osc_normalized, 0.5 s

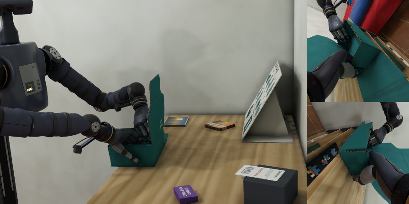R 557 -115 33, 67 11 -73, -11 99 4, 26, tips 15 26 125, 21 68 126, 4 67 125, -13 67 122, -27 70 109. L 542 105 24, 43 0 -90, -2 100 -2, 0, tips 12 -42 124, 20 -54 126, 4 -53 124, -13 -52 121, -28 -51 109. Base. Camera 976 -1390 510, -26 94 -21, 97 25 -6

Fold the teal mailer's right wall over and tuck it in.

[-0.031, 0.001, 0.064, -0.055, 0.294, -0.020, 0.47, 0.000, 0.000, 0.000, 0.000, 0.000, 0.000, 0.000, 0.000, 0.000, 0.000, 0.000, 0.000, 0.000, 0.000, 0.000, 0.000, 0.000, 0.000, 0.000, 0.000, 0.000, 1.00, 0.000, 0.000, 0.000, 0.000, 0.000, 0.000, 0.000, 0.000, 0.000, 0.000, 0.000, 0.000, 0.000, 0.000, 0.000, 0.000, 0.000, 0.000]
